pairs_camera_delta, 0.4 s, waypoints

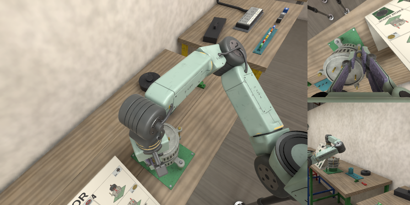R 2 173 518, 9 60 79, -92 35 -15, 16. Base. Camera 700, -10 -60 -79

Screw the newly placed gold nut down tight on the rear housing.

position x=-1 y=-2 z=-2 rotation rx=-5.0 ry=-31.7 rz=-42.3 | base forward=+0 left=+0 turn_left=+0.0
